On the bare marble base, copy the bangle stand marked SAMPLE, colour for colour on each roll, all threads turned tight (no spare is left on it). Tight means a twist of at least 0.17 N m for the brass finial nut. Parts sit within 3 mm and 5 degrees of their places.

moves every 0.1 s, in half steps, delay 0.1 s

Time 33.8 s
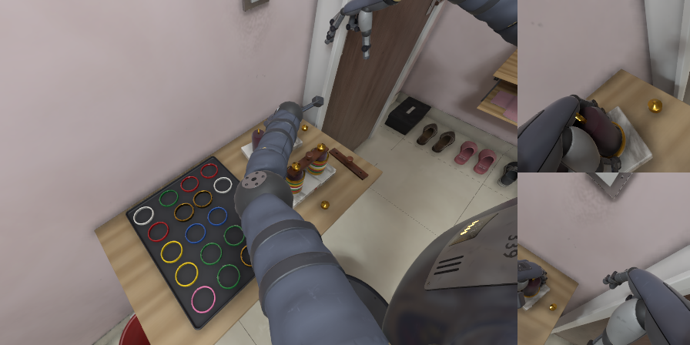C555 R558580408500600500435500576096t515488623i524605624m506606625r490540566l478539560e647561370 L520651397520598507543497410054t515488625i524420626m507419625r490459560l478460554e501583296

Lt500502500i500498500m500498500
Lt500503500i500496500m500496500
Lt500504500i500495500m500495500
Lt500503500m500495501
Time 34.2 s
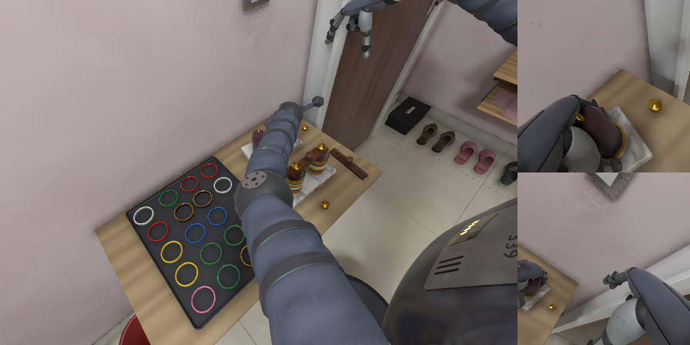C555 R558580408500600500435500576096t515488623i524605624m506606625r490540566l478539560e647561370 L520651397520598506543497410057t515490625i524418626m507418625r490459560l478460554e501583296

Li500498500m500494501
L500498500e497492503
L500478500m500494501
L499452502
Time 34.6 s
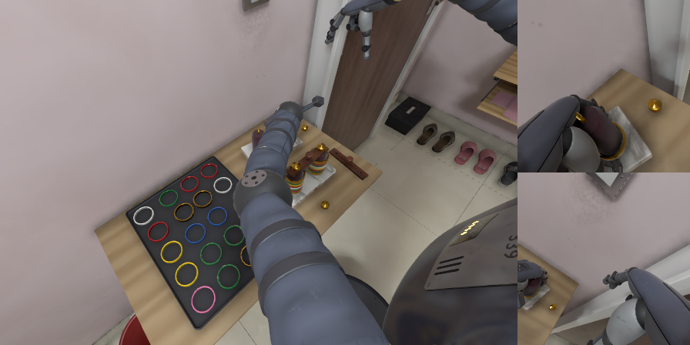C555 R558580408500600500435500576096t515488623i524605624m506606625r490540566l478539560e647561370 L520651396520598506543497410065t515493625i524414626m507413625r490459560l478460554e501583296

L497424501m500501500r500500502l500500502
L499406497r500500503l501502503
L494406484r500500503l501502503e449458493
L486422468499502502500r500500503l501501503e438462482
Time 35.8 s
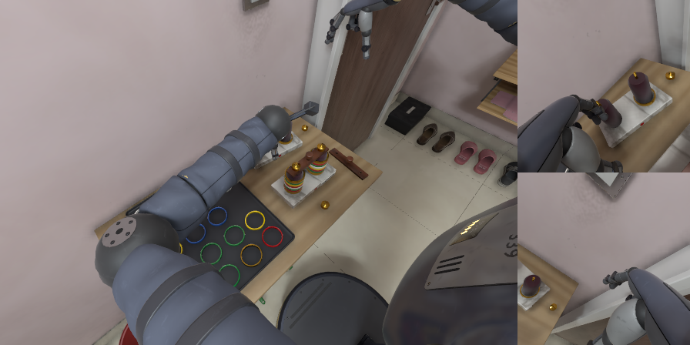C555 R558581408500600500435500576096t515488623i524605624m506606625r490540566l478539560e647561369 L504629361512599505540500408065t515493625i523414626m507413626r490460566l478461559e462573273

L459530408498504506500e459510424
L461534409498504506500e462508421
L460534411498502506500e467504420
L460534411497502507500e471500420
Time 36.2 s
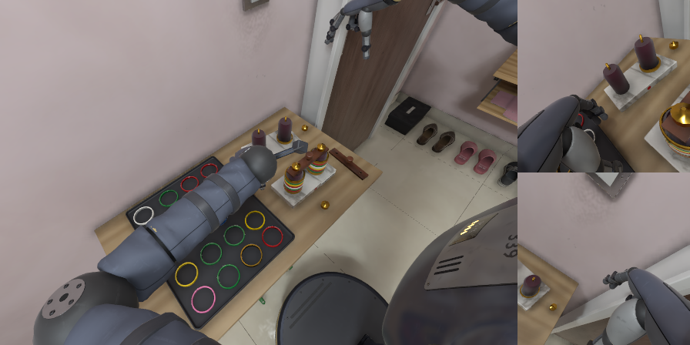C555 R558580408500600500435500576096t515488623i524605624m506606625r490540566l478539560e647561370 L495636341507600504538501407065t515493625i523414626m507413626r490460566l478461559e452575255

L460534411497502507500
L460532411498502506500
L462532412498502506500
L464530417498504506500
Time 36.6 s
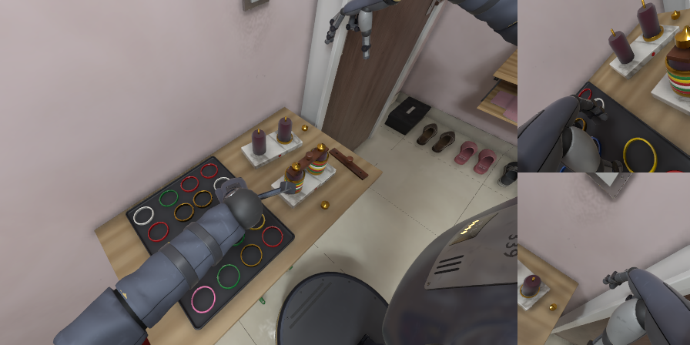C555 R558580408500600500435500576096t515488623i524605624m506606625r490540566l478539560e647561370 L485643322502600502537501407065t515493625i523414626m507413626r490460566l478461559e447576237

L471524435
L480516456
L492510479497500501500
L498504495
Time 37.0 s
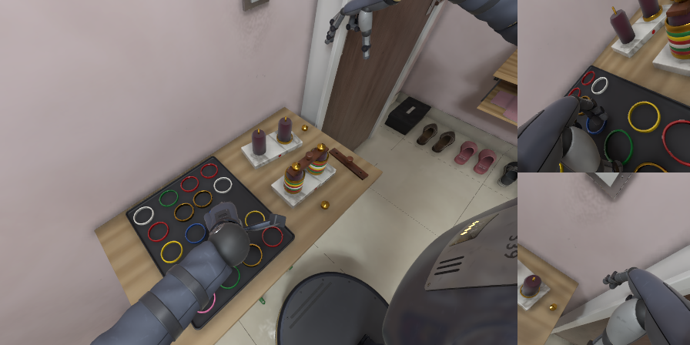C555 R558580408500600500435500576096t515488623i524605624m506606625r490540566l478539560e647561370 L480648309500600502535501406065t515493625i523414626m507413626r490460566l478461559e445575221

hold
hold
L498510499e500500504
L498522499502500501500e502506505
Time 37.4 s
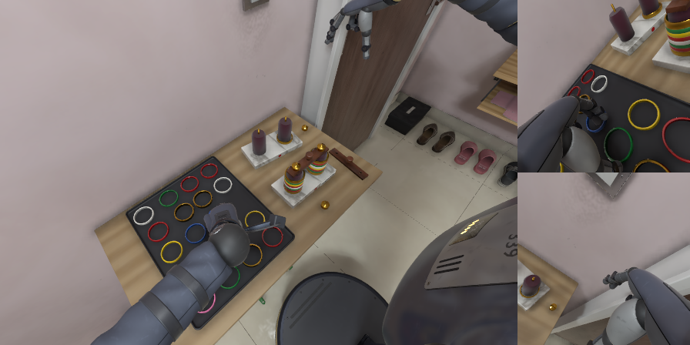C555 R558581408500600500435500576096t515488623i524605624m506606625r490540566l478539560e647561370 L480648309500600501535501406065t515493625i523414626m507413626r490460566l478461559e445575221

L500530500
L502532501
L502528501
L500520500
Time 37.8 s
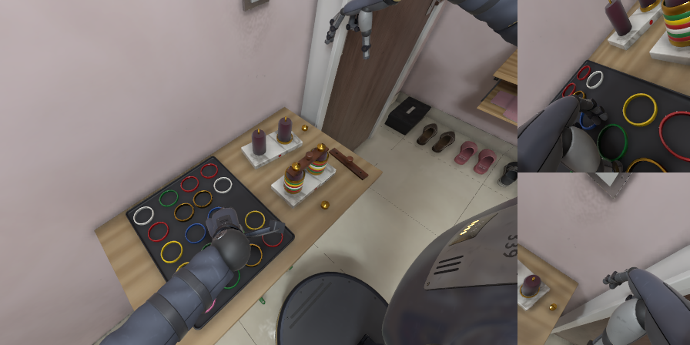C555 R558580408500600500435500576096t515488623i524605624m506606625r490540566l478539560e647561370 L480655309500600501535501406065t515493625i523414626m507413626r490460566l478461559e446578222

hold
L500502500t500499500
hold
R500500500
Lt500496500i500503500m500504500
Lt500488500i500511500m500512500
hold
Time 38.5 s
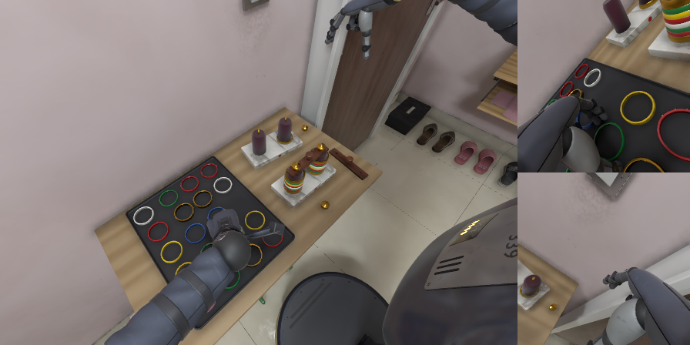C555 R558580408500600500435500576096t515488623i524605624m506606625r490540566l478539560e647561370 L480657309500600501535501406065t515493624i523414626m507413626r490460566l478461559e447579222

Lt500488500i500511500m500512500
Lt501499500i500500499m500500499
Lt501495500i500501500m500502499r500500498l500499498
L498500499m500501499r500500497l501500497
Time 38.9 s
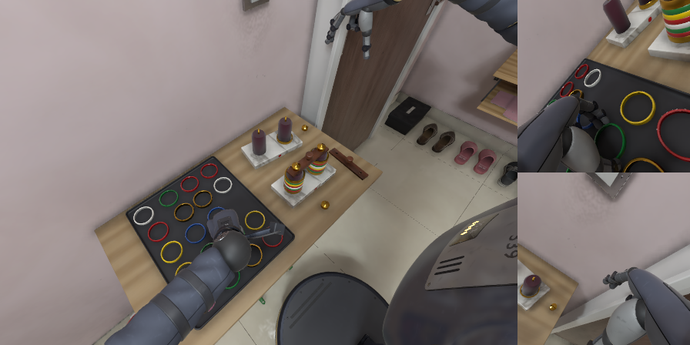C555 R558580408500600500435500576096t515488623i524605624m506606625r490540566l478539560e647561370 L480656309500600501535501406053t515491625i524423626m507422626r490460566l478461559e447579222

L500482500t501493500i500502500l501499497
L502460505i500503499m500503499r500500497l501499498
L512452527
L523454549499502497500t500494499r500499497l500499498e497486553
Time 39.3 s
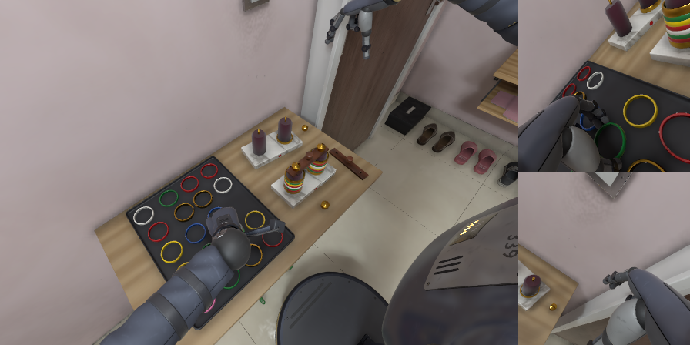C555 R558580408500600500435500576096t515488623i524605624m506606625r490540566l478539560e647561370 L480652310500600501535501406054t515490625i524422626m507421625r490460563l479460556e446577222

L533458571e501490574
L536462583501502498500e508494584
L539464586502504496500e513494586
L539462586
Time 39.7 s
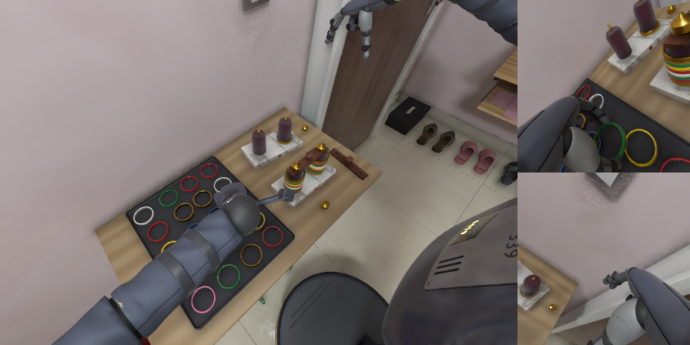C555 R558580408500600500435500576096t515488623i524605624m506606625r490540566l478539560e647561369 L486643324501600501534501406053t515490624i524422625m507421625r490459560l479459554e447575237

L539462586502502496500
L539464586502502496500
L539464586502502496500e531486581
L539462586502502496500e534482578
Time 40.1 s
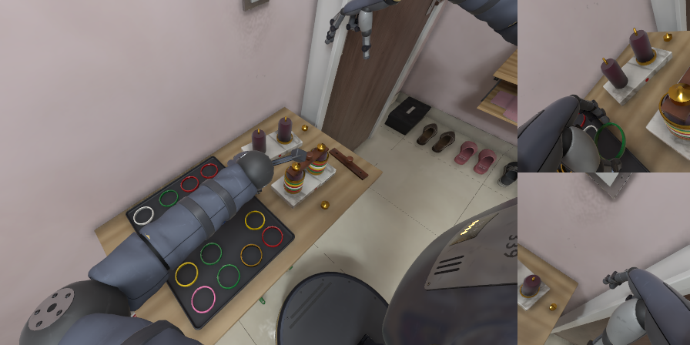C555 R558580408500600500435500576096t515488623i524605624m506606625r490540566l478539560e647561370 L494636340504600502532500405053t515490624i524422625m507421625r490459560l479459554e452574255

L539462586502502496500e539484576
L540464585502504496500e544486571
L539468586e549486569
L540472589503502497500e555486569
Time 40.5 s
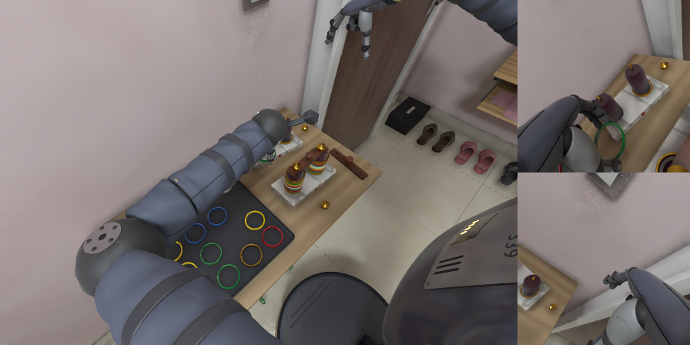C555 R558580408500600500435500576096t515488623i524605624m506606625r490540566l478539560e647561370 L504627362507600502530500405053t515490624i524422625m507421625r490459560l479459554e460571272

L542476590502502496500
L540482589502502496500
L540494589503502497500
L538504584503502497500
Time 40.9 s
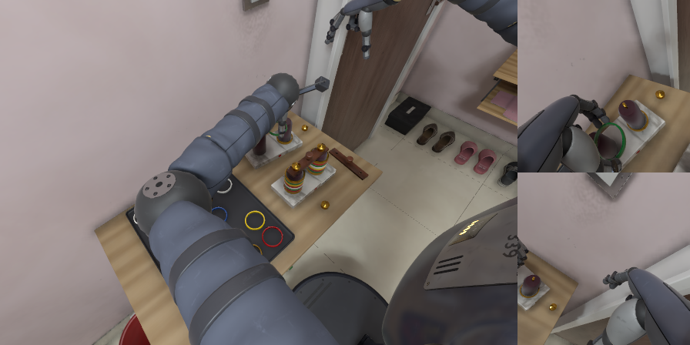C555 R558580408500600500435500576096t515488623i524605624m506606625r490540566l478539560e647561370 L513622382510599502528499404053t515490624i524422625m507421625r490459560l479459554e474568287

L529510565
L517514542503502499500
L507510520
hold
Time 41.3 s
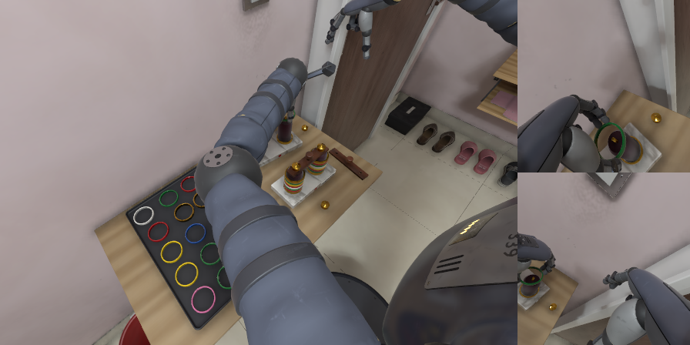C555 R559580408500600500435500576096t515488623i524605624m506606625r490540566l478539560e647561370 L520624397512599503526499404053t515490624i524422625m507421625r490459560l479459554e490569297

hold
hold
L500522500
L502546501e514514504
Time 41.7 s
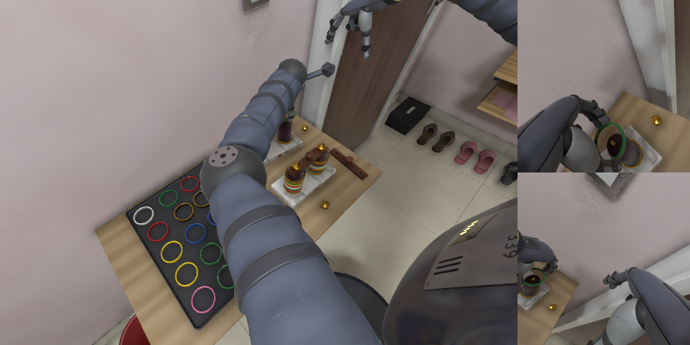C555 R558580408500600500435500576096t515488623i524605624m506606625r490540566l478539560e647561370 L520624397512599503526500404053t515490624i524422625m507421625r490459560l479459554e491569297

L502562501
L500568500
L498572499
L500566500
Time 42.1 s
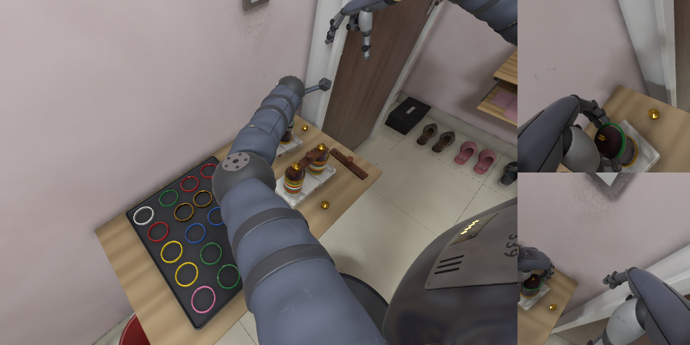C555 R558580408500600500435500576096t515488623i524605624m506606625r490540566l478539560e647561369 L520635398512599503526500404053t515490624i524422625m507421625r490459560l479459554e495574297

L498550499
L501534498
L501516498
L500504500
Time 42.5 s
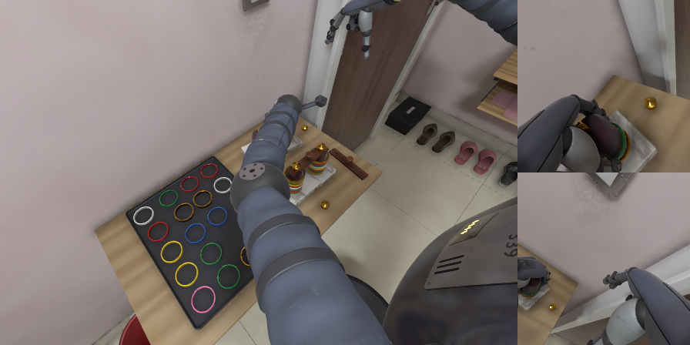C555 R558580408500600500435500576096t515488623i524605624m506606625r490540566l478539560e647561370 L520647398512599503526500404053t515490624i524422625m507421625r490459560l479459554e500580297

hold
hold
Lt500495500m500502500
Lt500498500i500501500m500501500
Lt500501500i500499500m500499500
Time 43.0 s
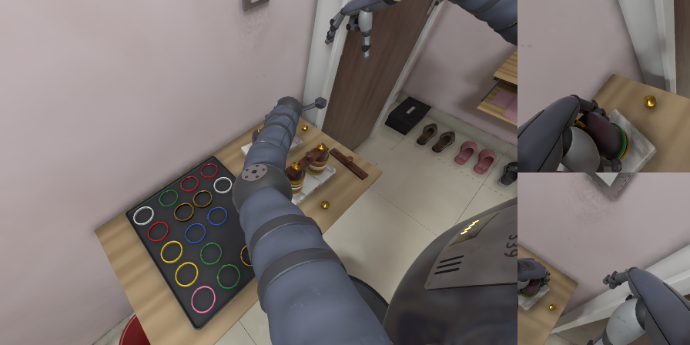C555 R558580408500600500435500576096t515488623i524605624m506606625r490540566l478539560e647561370 L520649397512599503526500404054t515490624i524422625m507421625r490459560l479459554e500580297

Lt500502500i500498500m500498500
Lt500503500i500496500m500496500
Lt500504500i500495500m500495500
Lt500502500i500494500m500495500r500500502l500500501
Lr500501504l500500502
